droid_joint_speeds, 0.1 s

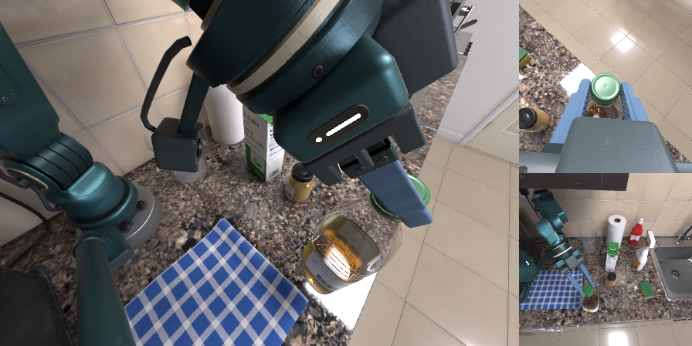R joints 61 13 76 11 47 -15, 200 -379 1185, 45 -54 -71, -77 -64 0, 35. Camera 58 -350 1311, 48 42 -77, 66 -75 0

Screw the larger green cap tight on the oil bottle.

[-0.51, -0.06, 0.47, -1.61, -0.21, 2.29, 1.00]
